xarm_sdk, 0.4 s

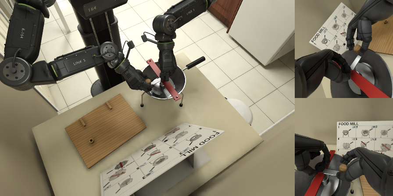R 459 -7 183, 16 65 -75, 97 -24 0, 28, tips 12 19 104, 20 60 106, 5 60 105, -9 34 55, -18 33 50. L 459 62 180, 0 0 -100, -91 41 0, 22, tips 12 -21 105, 20 -56 105, 5 -55 105, -8 -34 53, -18 -33 48. Base. Camera 827 -235 857, -41 24 -88, 53 85 -1
right.set_servo_cartesian([459.3, -6.5, 182.8, -179.8, -41.7, 76.2])
right.set_gripper_position(299)
right.move_thumb(12.4, 19.0, 104.5)
right.move_index(20.2, 60.1, 105.7)
right.move_middle(5.0, 59.7, 105.4)
right.move_ring(-8.7, 33.8, 55.0)
right.move_little(-18.3, 32.7, 50.0)
left.set_servo_cartesian([459.4, 61.6, 180.4, 179.8, 0.1, -114.4])
left.set_gripper_position(228)
left.move_thumb(12.4, -21.1, 104.6)
left.move_index(19.6, -55.5, 105.0)
left.move_middle(5.0, -55.2, 104.8)
left.move_ring(-8.0, -33.6, 53.3)
left.move_little(-17.9, -33.1, 48.4)
base.move(0.0, 0.0, 0.0)

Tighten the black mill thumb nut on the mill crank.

right.set_servo_cartesian([459.7, -6.7, 182.9, -179.9, -41.7, 76.2])
right.set_gripper_position(297)
right.move_thumb(12.2, 18.6, 104.4)
right.move_index(20.1, 60.2, 105.7)
right.move_middle(4.9, 59.7, 105.4)
right.move_ring(-8.8, 33.8, 55.1)
right.move_little(-18.0, 32.7, 50.1)
left.set_servo_cartesian([459.9, 61.6, 180.4, 179.8, -0.1, -163.8])
left.set_gripper_position(63)
left.move_thumb(14.3, -37.5, 100.1)
left.move_index(18.6, -48.8, 103.2)
left.move_middle(4.5, -50.3, 102.9)
left.move_ring(-8.0, -33.5, 50.3)
left.move_little(-17.1, -33.1, 45.5)
